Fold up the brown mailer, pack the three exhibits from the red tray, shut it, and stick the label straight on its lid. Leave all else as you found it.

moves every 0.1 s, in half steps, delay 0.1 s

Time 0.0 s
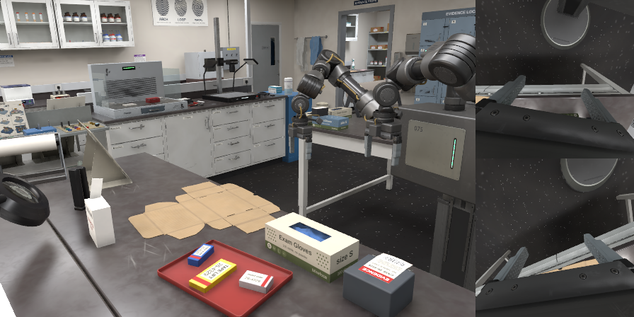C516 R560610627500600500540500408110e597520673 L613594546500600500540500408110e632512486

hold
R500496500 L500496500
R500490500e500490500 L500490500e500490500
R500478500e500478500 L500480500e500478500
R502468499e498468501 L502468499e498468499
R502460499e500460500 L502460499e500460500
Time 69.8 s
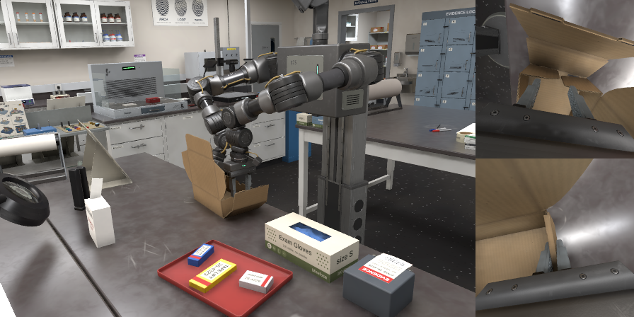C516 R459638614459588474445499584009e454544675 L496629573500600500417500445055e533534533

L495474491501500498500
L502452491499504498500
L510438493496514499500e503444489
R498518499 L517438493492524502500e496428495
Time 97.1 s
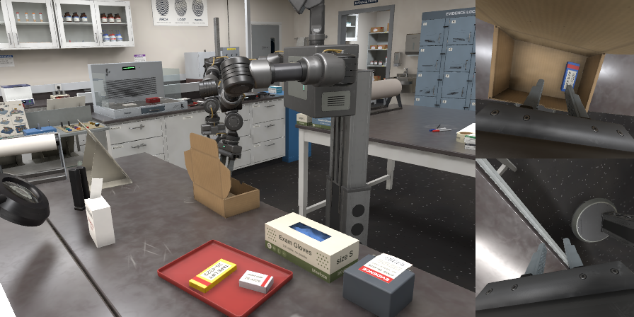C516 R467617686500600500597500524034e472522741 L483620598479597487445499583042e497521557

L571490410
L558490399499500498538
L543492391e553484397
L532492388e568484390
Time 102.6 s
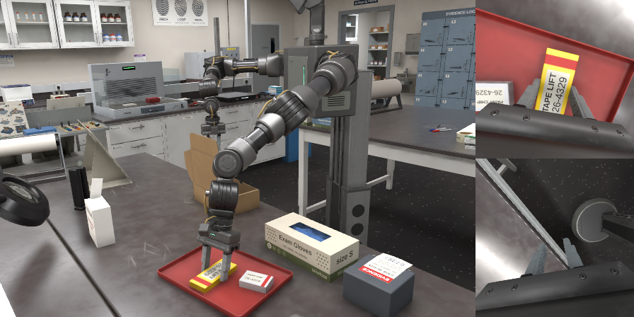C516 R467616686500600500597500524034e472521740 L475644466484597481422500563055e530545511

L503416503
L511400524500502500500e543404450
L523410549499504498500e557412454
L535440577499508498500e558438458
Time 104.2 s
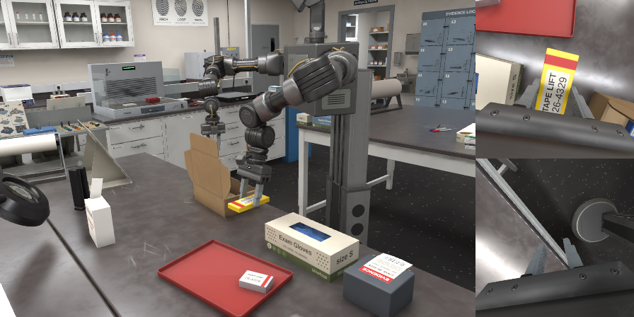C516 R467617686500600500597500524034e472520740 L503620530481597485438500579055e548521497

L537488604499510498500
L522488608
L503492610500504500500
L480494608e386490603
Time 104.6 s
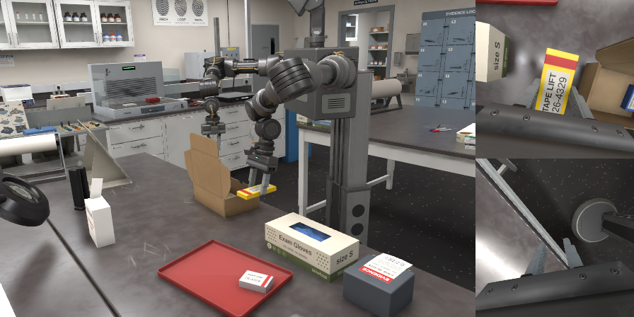C516 R467616686500600500597500524034e472522741 L509618551480597486443500582055e532522506

L462494605e394472615
L451494602e410470619
L445498598e429484606
L439500591e446498593
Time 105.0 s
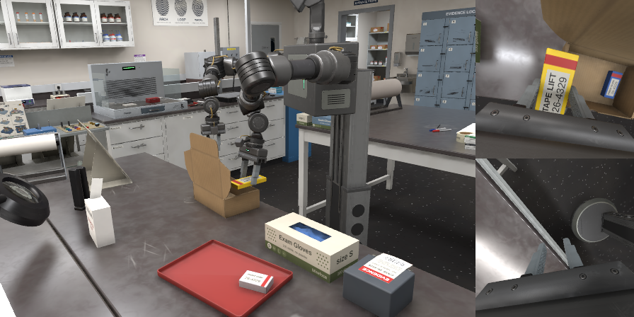C516 R467617686500600500597500524034e472521740 L501617573480597486443500582055e510518529

L431502585e458498583
L428518580
L429536569
L436560546
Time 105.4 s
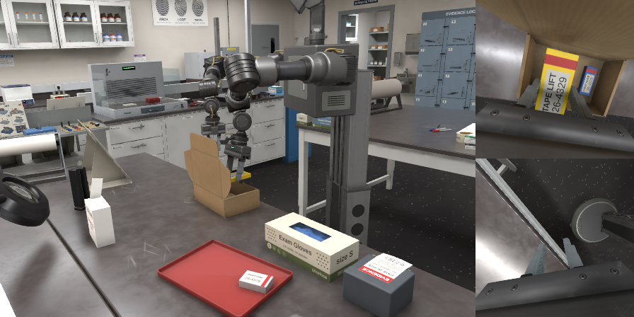C516 R467617686500600500597500524034e472521740 L488619590481597486443501582055e500518547

L452584522
L476594505
L493588498
L501566496
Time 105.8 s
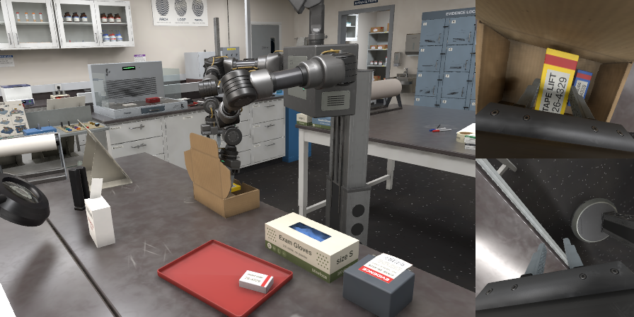C516 R467617686500600500597500524034e472521740 L479636595481597486443501582055e498531555

L501542498
L502524499500500500500
L502514499500500500510
L501506498500500500507
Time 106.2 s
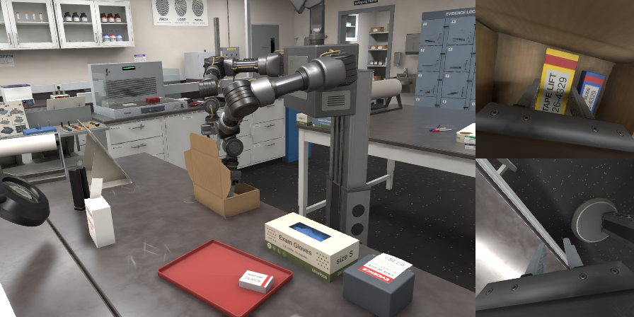C516 R467616686500600500597500524034e472521740 L479644595480597486443500582055e499539556

hold
hold
hold
hold
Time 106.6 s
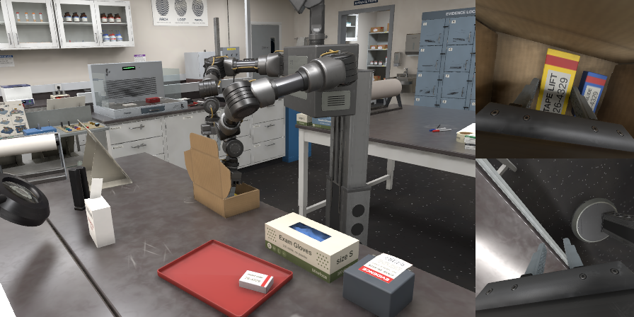C516 R467616686500600500597500524034e472521740 L479645594480597486443500582062e499540556

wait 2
L500498500
L502498499
L502498499
hold
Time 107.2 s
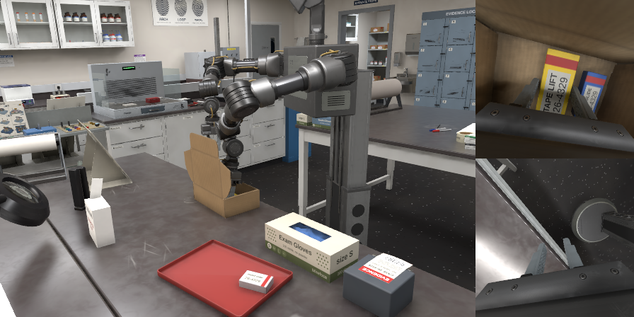C516 R467616686500600500597500524034e472521740 L479645594480597486443500582062e499540556

hold
L502454501
L508410500
L517388489
L529398471
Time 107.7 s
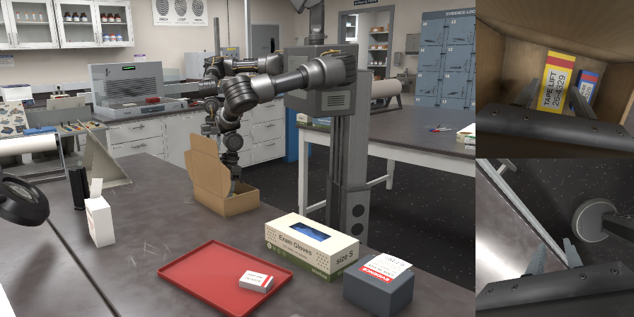C516 R467617686500600500597500524034e472521740 L480636594480597486443500582062e498534554

L539422442
L551450418
L556470402
L555480398e555476402
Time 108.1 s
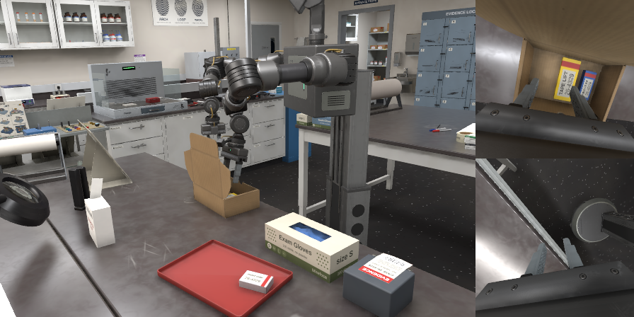C516 R467617687500600500597500524034e472521740 L488619584480597486443500582062e502521542

L550488395
L544492395499500498512
L533496392
L521500389500502500500
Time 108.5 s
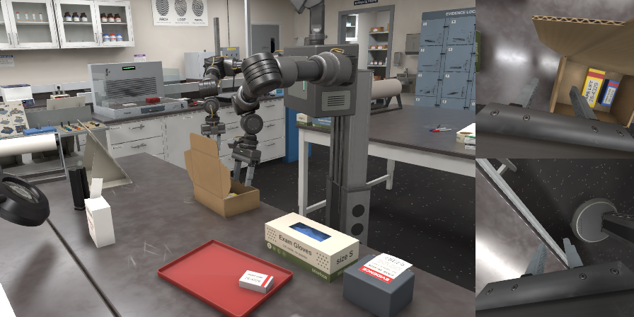C516 R467616686500600500597500524034e472521740 L498616563480597486443500582062e516518521

L512504386500510500500
L507508383500522500500e621502414
L503508384500532500500
L502506389501536502500
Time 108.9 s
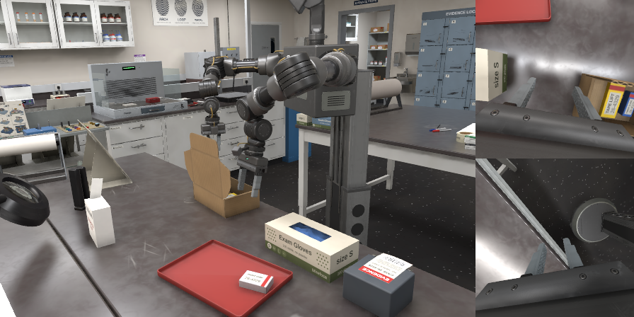C516 R467616686500600500597500524034e472521741 L501617540480597488450500586074e539519501

L504506388500540500500
L502508389500540500500
L502508389501540502500
L502510389501540502500
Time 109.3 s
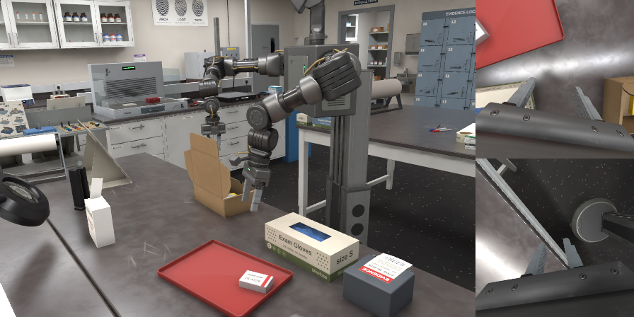C516 R467616686500600500597500524034e472521740 L502619517478597494474500597074e561520491

L502512387498542501500
L502514387498542501500
L503514391500540500500
L503516391500540500500
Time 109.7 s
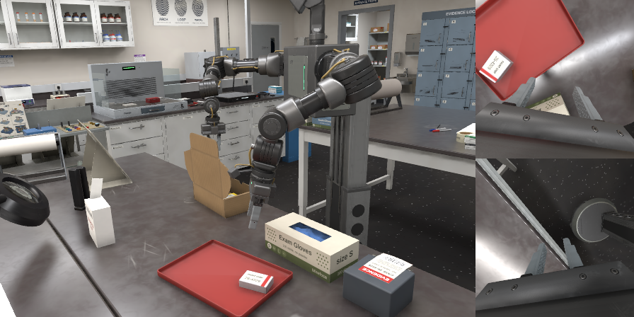C516 R467616686500600500597500524034e472521740 L502621494476597501503500600074e571522489

L502516389499540502500
L503518391498538501500
L504518393500538500500
L501516398500536500500
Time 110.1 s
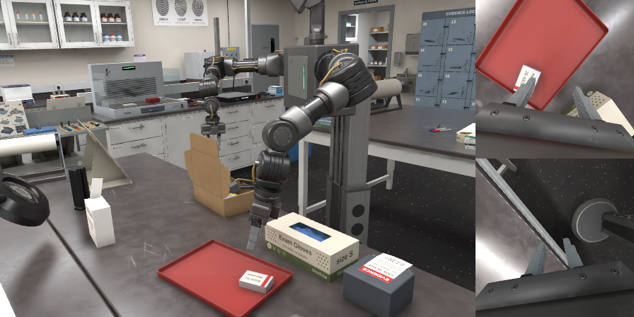C516 R467616686500600500597500524034e472521740 L503625471477597508530499595074e567524490

L500508429498524501500
L499502469
L501498496498502501500
hold
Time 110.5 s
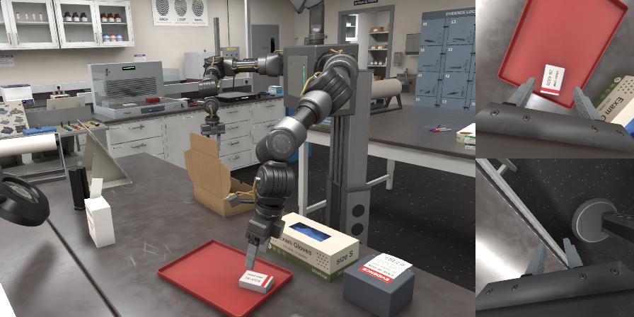C516 R467617686500600500597500524034e472521740 L503627456479597512547499588074e555529494

hold
hold
hold
L498502499
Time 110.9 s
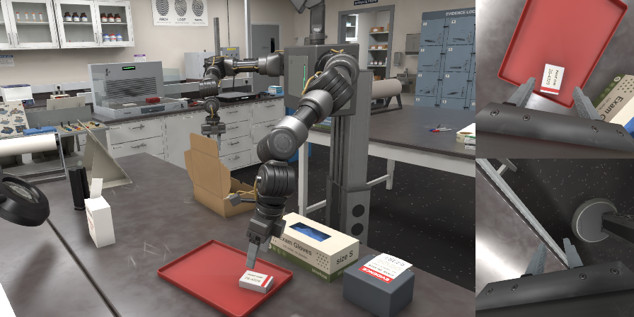C516 R467616686500600500597500524034e472521740 L504627457479597512547500588074e555529494

L498502501
hold
hold
hold
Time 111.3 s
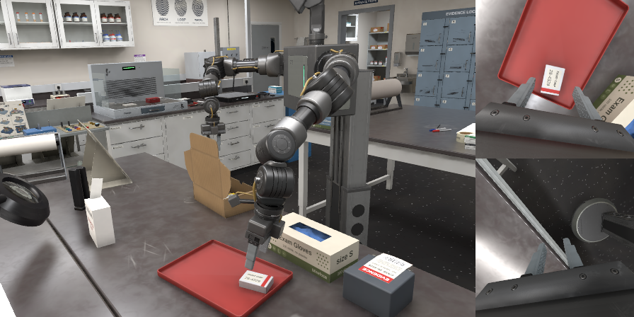C516 R467616686500600500597500524034e472521740 L503627457479597512547500588074e555529494

hold
L499532496
L498564494
L499580496
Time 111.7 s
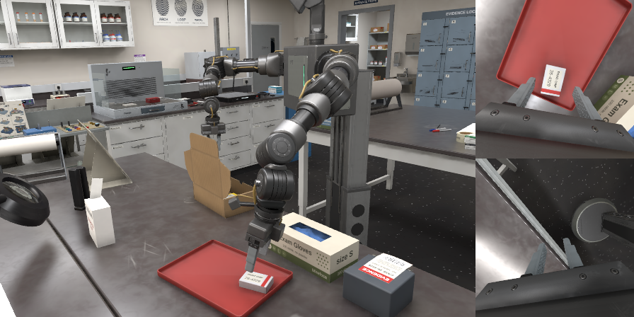C516 R467616686500600500597500524034e472521740 L503631456479597512547499588074e554531495

L498570499
L500548500
L502528499
hold
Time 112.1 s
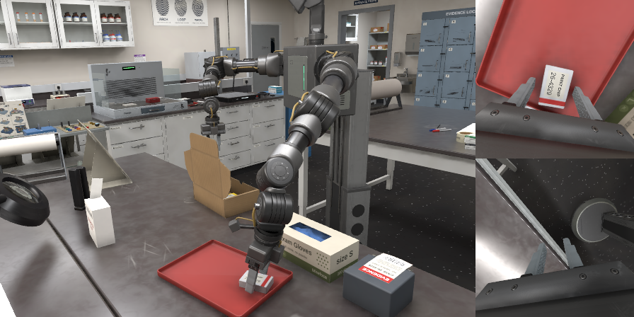C516 R467617686500600500597500524034e472521740 L503644456479597512547499588074e548544500

L501502502
hold
L500500500498500501468
hold
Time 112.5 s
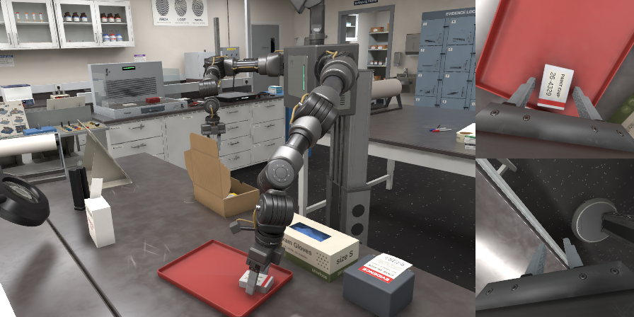C516 R467616686500600500597500524034e472521740 L503644456479597512547500588074e548546500

hold
hold
hold
L498500501
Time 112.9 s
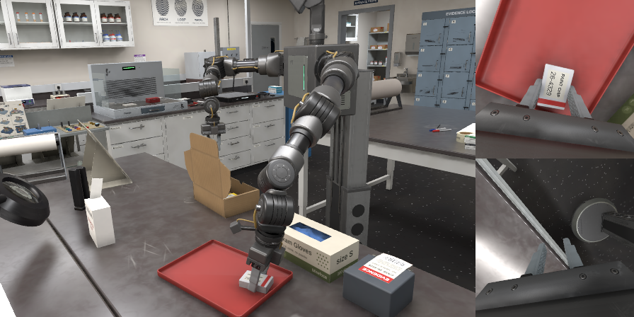C516 R467616686500600500597500524034e472521740 L503644456479597511547500588049e549545500

hold
hold
L500500500500500500490
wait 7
L502498499
hold
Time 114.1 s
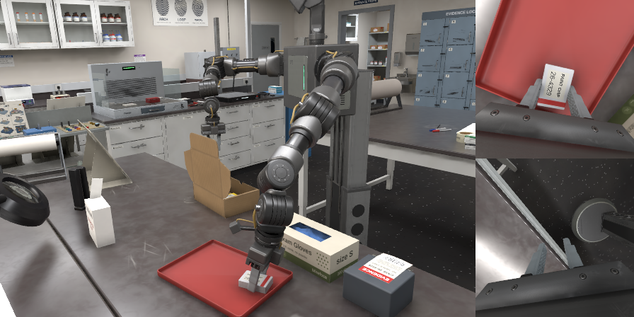C516 R467616686500600500597500524034e472521740 L503644456479597511547500588049e548546500

hold
hold
L500456500
L501414504500498500500
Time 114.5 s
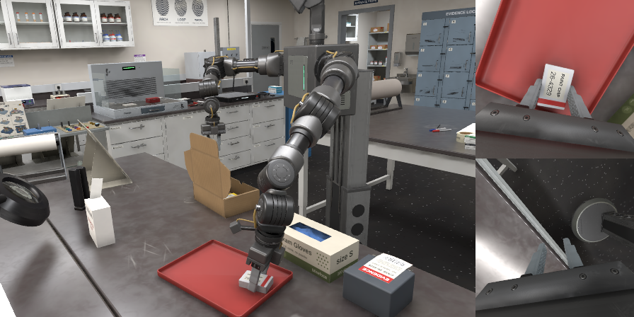C516 R467616686500600500597500524034e472521740 L503644456479597511547500588049e549545500

L502394522502490499500
L505404546502482499500
L505424572502474499500
L504446591502468499500
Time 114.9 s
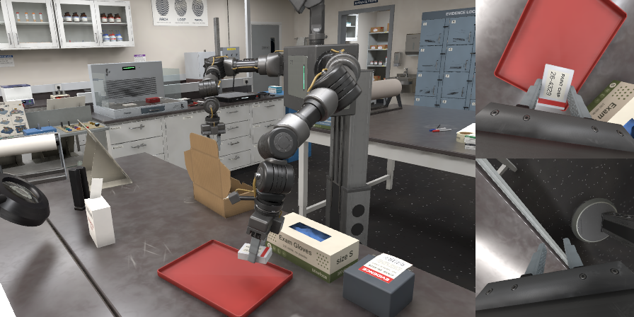C516 R467617686500600500597500524034e472521740 L503624462477597509538501592049e559527492

L501462602502464499500
L502466604500462500500
L502470606500462500500
L502474606502462499500
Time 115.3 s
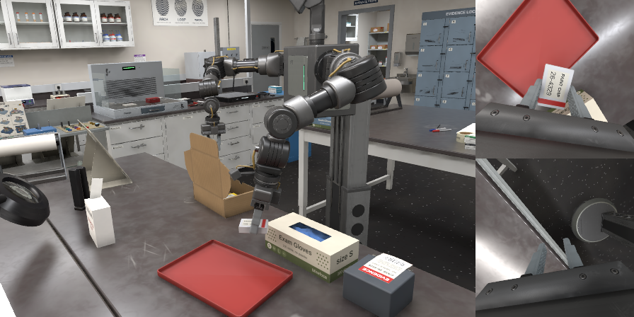C516 R467616686500600500597500524034e472521740 L504616482476597503514501599049e574522489

L503478608502462499500
L503484608502464499500
L503492610502464499500
L503496610502462499500
